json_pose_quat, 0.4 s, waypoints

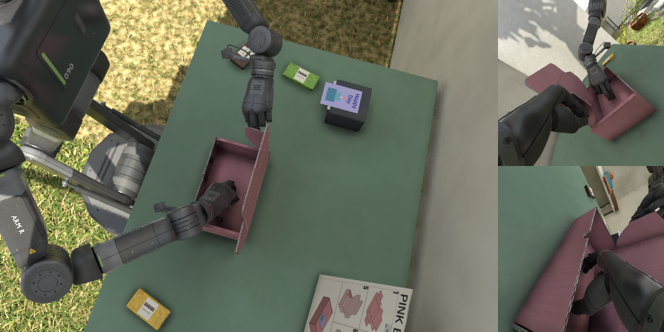R 434 -129 19, 35 2 -94, 6 100 4, 67, tips 15 3 124, 23 86 125, 7 84 125, -9 40 66, -21 39 60. L 458 65 154, 26 -41 -88, 3 91 -41, 0, tips 14 -39 125, 23 -47 125, 6 -49 125, -10 -40 62, -21 -39 56. Base. Camera 544 -383 1153, -7 32 -94, 96 29 3
{"right": {"position": [0.434, -0.129, 0.019], "rotation": [0.178, 0.032, 0.983, 0.016], "gripper": 0.067, "thumb": [0.015, 0.003, 0.124], "index": [0.023, 0.086, 0.125], "middle": [0.007, 0.084, 0.125], "ring": [-0.009, 0.040, 0.066], "little": [-0.021, 0.039, 0.060]}, "left": {"position": [0.458, 0.065, 0.154], "rotation": [0.132, -0.011, 0.968, -0.212], "gripper": 0.000, "thumb": [0.014, -0.039, 0.125], "index": [0.023, -0.047, 0.125], "middle": [0.006, -0.049, 0.125], "ring": [-0.010, -0.040, 0.062], "little": [-0.021, -0.039, 0.056]}, "base": [0.000, 0.000, 0.000]}

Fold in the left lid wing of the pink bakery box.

{"right": {"position": [0.432, -0.130, 0.007], "rotation": [0.174, 0.031, 0.984, 0.017], "gripper": 0.044, "thumb": [0.022, 0.022, 0.124], "index": [0.024, 0.076, 0.125], "middle": [0.006, 0.084, 0.125]}, "left": {"position": [0.463, 0.032, 0.179], "rotation": [0.252, -0.008, 0.953, -0.165], "thumb": [0.015, -0.043, 0.124], "index": [0.023, -0.048, 0.125], "middle": [0.006, -0.048, 0.124], "ring": [-0.010, -0.040, 0.063], "little": [-0.021, -0.039, 0.057]}}
